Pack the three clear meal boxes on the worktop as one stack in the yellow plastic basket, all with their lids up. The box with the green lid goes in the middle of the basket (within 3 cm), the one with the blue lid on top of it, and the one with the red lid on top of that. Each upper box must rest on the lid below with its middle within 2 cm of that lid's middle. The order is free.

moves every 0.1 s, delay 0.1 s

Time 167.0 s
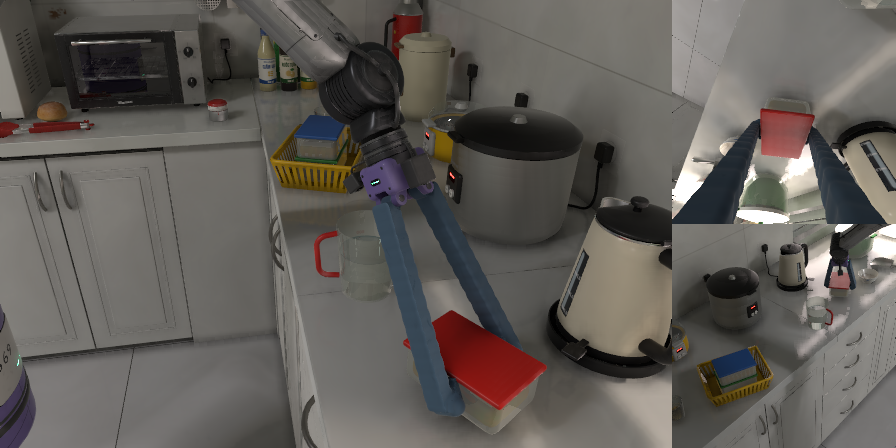C529 R544632391538583459573500568105e418478435

R495456538500496500500
R495456539500495500500
R494459540501495500500
R493463543501494501500
R491468545501493501500
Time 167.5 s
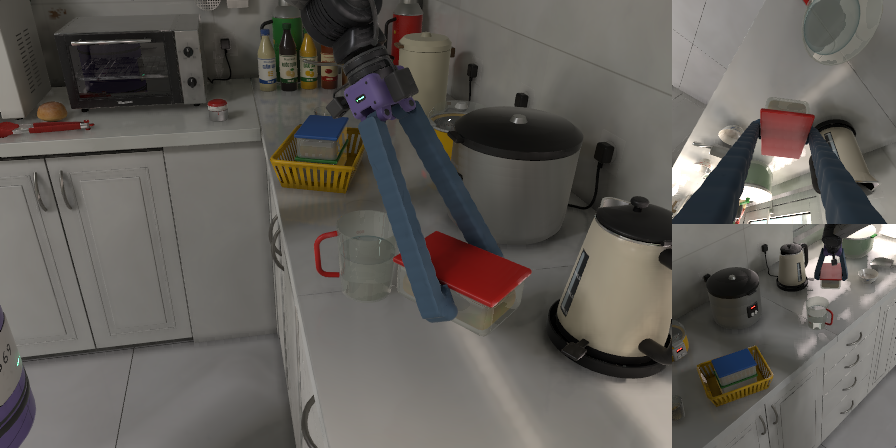C529 R542611413541583462567501575105e405468443

R490473547501490500500
R488478547501486500500
R487482547501482500500
R487488548501481501500
R486491549501481501500
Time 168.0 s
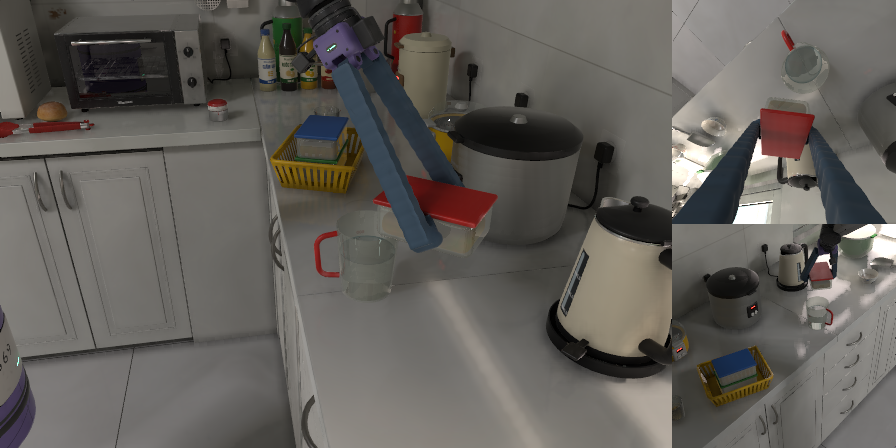C529 R536601438551583475544501590105e390460448

R484494550501481501500
R483496550501480501500
R483497552501480501500
R483498552501480501500
R484497552501480501500
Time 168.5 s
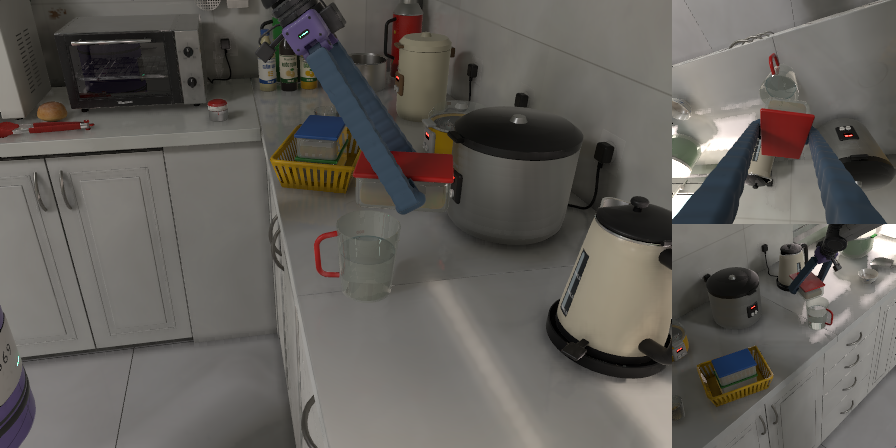C529 R527600466556583494509501600105e379455450

R483497552501480501500
R484497551501480501500
R484497551501480501500
R484497551501481501500
R484498550501481501500
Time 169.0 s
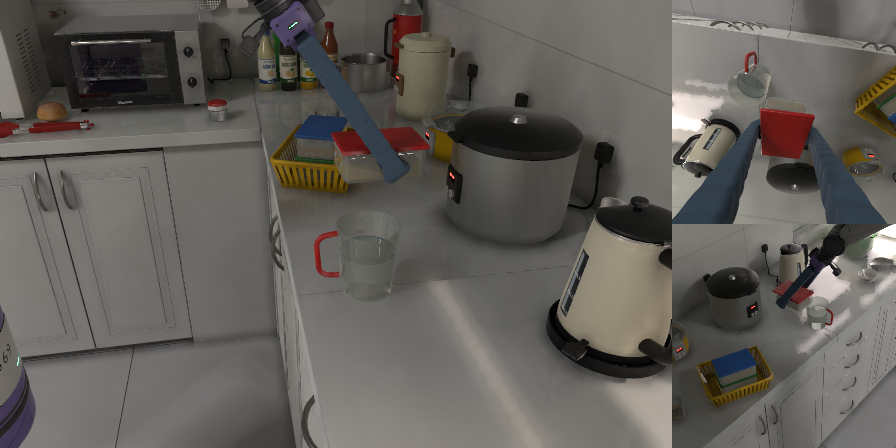C529 R519599494554583514473501596105e374453452

R483498551501480501500
R483497551501480500500
R484497552502480500500
R483497552502480501500
R484497552501480501500
